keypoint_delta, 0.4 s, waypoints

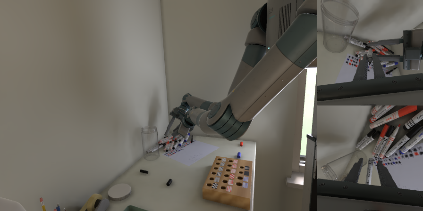R 37 437 1135, -54 78 -33, 82 57 -2, 46. L 64 396 1070, -37 57 73, 43 -59 68, 15. Base. Camera 530, -2 21 98, 100 8 0

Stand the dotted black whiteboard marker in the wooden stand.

R531477522512522517518511514 L529463438522547471524532475 B500500500
